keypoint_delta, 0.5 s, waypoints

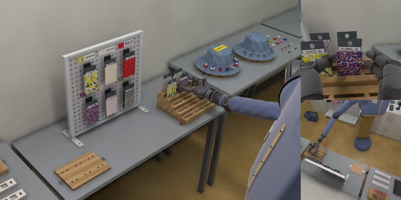R 265 1159 1938, -68 6 73, 73 11 67, 84, tips 0 -54 177, 15 53 178, -15 53 178. Base. Camera 2076, 3 56 83, 100 -5 0

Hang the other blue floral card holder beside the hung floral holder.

R500500500507502506493500493t500501500i500493500m500492500 B500500500
